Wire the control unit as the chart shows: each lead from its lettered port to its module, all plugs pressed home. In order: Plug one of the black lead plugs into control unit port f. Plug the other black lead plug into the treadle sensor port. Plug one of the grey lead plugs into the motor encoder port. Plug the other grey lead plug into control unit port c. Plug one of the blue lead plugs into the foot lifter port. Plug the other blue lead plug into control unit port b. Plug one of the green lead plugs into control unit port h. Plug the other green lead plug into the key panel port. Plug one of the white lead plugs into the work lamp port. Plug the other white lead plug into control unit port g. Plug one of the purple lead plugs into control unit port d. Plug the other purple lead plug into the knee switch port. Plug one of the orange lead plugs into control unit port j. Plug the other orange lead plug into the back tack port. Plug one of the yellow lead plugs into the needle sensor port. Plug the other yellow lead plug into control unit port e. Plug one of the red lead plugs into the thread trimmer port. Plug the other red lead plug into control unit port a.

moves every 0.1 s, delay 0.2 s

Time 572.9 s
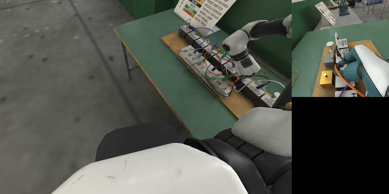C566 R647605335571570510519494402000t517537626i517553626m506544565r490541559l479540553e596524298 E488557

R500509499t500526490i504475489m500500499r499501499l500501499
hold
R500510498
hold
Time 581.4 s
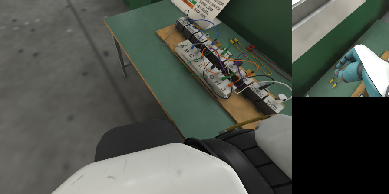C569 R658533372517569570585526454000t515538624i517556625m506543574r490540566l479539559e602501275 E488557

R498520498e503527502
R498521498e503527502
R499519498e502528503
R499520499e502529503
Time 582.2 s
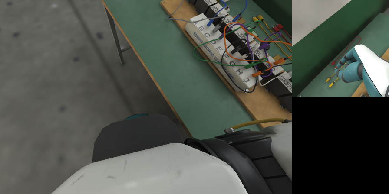C576 R661527359517569570585526453000t515538624i517556625m506543574r490540566l479539559e607497262 E488557

R499518497e503530502
R499515497e502529502
R499510496501500500500e500527502
R500503496e500518501
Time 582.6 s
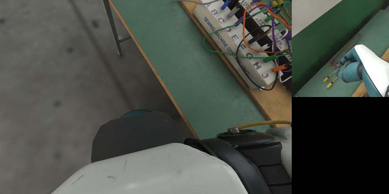C579 R663521352518569570584526453000t515538624i517556625m506543574r490540566l479539559e609496255 E488557

R500497496
hold
hold
hold
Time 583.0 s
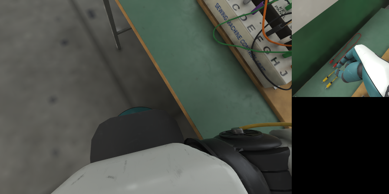C581 R664516347518569571584527453000t515538624i517556625m506543574r490540566l479539559e610494251 E488557

hold
E498498
E485483
E461454
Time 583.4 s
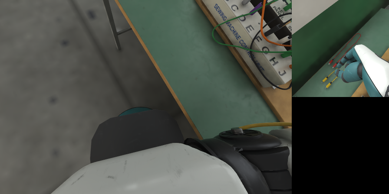C581 R664517348518569570584526453000t515538624i517556625m506543574r490540566l479539559e610494251 E488557

E432419
E407388
E392370
E390368
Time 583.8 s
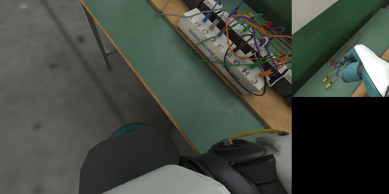C564 R639521372504569573592526470000t515538624i517556625m506543574r490540566l479539559e604498267 E475543

E404385
E430417
hold
hold
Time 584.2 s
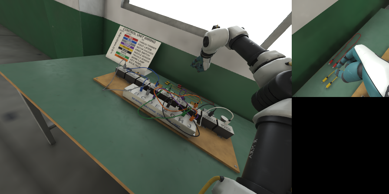C530 R576533409476569568596526508000t515538624i517556625m506543574r490540566l479539559e585510298 E451514

hold
R500498498
hold
hold
